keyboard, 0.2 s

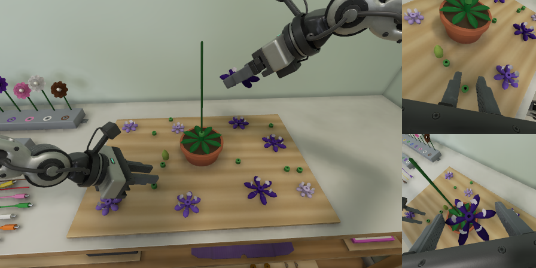R 89 191 413, -59 67 44, 60 0 80, 87. L -126 392 289, 62 67 41, 55 0 -84, 26. Base. Head -11 42. Camera 460, 0 67 74, 100 0 0

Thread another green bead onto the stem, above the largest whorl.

R> a6 r45 s2 q2 x1
